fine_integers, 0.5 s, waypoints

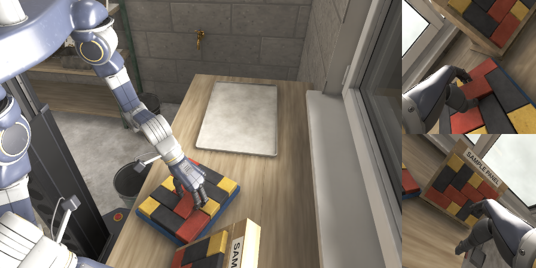R 339 -359 175, 0 0 -100, 100 0 0, 96, tips 15 -12 123, 21 106 124, 4 106 125, -13 107 122, -28 104 102. L 400 -36 69, -1 -1 -100, -91 42 0, 43, tips 16 -18 124, 24 -76 125, 7 -76 124, -10 -43 56, -22 -42 51. Base. Camera 572 -522 775, -19 73 -66, 98 21 -4
33942,-35856,17520,-22206,-22183,-15,9600,1493,-1202,12307,2112,10563,12425,394,10632,12533,-1256,10667,12163,-2816,10435,10224,39990,-3640,6912,16848,-26356,67,4256,1639,-1834,12448,2389,-7597,12538,679,-7581,12415,-1039,-4267,5607,-2199,-4175,5071,0,0,0

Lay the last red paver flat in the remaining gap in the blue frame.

33995,-35771,17539,-22213,-22198,3,9600,1492,-1200,12307,2113,10562,12425,393,10631,12533,-1256,10666,12164,-2816,10434,10224,40155,-3246,7256,16927,-26248,-16,2791,1905,-6046,10816,2181,-5279,11920,584,-5524,11774,-1071,-4236,5579,-2160,-4173,5064,20,23,6
